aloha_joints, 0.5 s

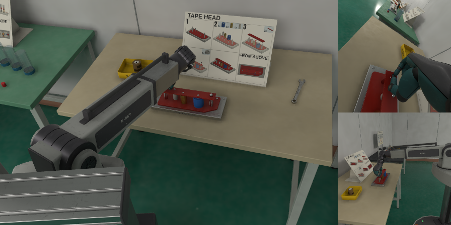R joints 34 82 132 37 -81 -91, 606 -245 85, -1 0 -100, 63 77 0, 0, tips 18 37 104, 19 58 104, 6 33 76, -8 29 69, -18 31 62. Torso joints 693. Base. Camera -508 -346 1058, 70 6 -71, -1 -100 -10
[0.598, 1.427, 0.132, 0.648, -1.412, -1.580, 0.00, 0.018, 0.037, 0.104, 0.019, 0.058, 0.104, 0.006, 0.033, 0.076, -0.008, 0.029, 0.069, -0.018, 0.031, 0.062, 0.693, 0.000, 0.000, 0.000]

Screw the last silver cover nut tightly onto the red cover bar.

[0.489, 1.395, 0.030, 0.208, -0.785, -0.342, 0.00, 0.018, 0.047, 0.098, 0.021, 0.047, 0.098, 0.007, 0.033, 0.071, -0.008, 0.029, 0.063, -0.016, 0.031, 0.058, 0.692, 0.000, 0.000, 0.000]
